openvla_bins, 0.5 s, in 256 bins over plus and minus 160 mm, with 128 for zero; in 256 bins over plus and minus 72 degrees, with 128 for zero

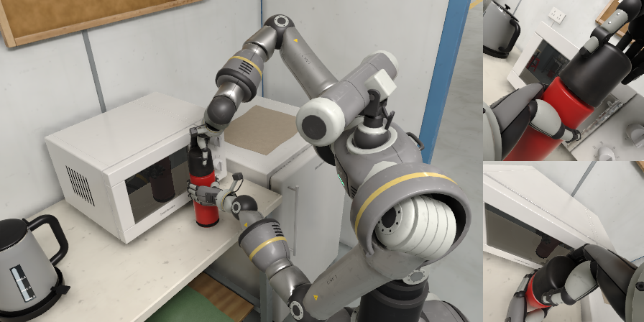R -121 -13 1165, -3 87 49, -54 -43 73, 67, tips 19 3 105, 15 86 105, 1 80 105, -10 78 102, -24 79 90. L -113 61 1234, -14 -38 91, 99 -11 10, 63, tips 14 -8 106, 17 -89 101, 3 -80 106, -11 -84 103, -24 -91 84. Camera 1648, -4 -85 -53

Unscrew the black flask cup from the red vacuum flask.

128 128 128 127 101 111 158 122 129 127 129 128 128 129 128 128 128 128 128 128 128 128 128 128 128 128 128 128 152 127 128 128 128 128 128 128 128 128 128 128 128 128 128 128
